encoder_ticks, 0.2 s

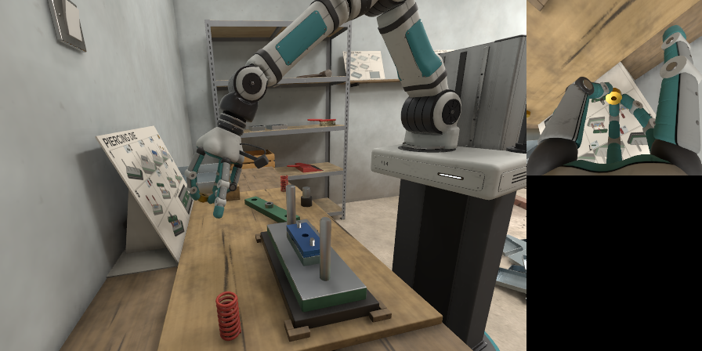R joints 4 28 99 0 25 8, 722 -50 944, 46 -3 -89, 86 -22 46, 19, tips 0 -18 146, 97 -32 141, 10 14 146, -11 15 146, -93 -30 143. Torso joints 617. Base. Camera 795 458 1112, -38 -89 -26, -91 41 -6
2098,2361,3177,2052,2338,2144,19,0,-18,146,97,-32,141,10,14,146,-11,15,146,-93,-30,143,617,0,0,2048

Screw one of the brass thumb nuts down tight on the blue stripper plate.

2068,2246,3323,2054,2175,2153,5,0,-4,138,93,-31,143,4,6,140,-3,3,139,-90,-29,144,617,0,0,2048
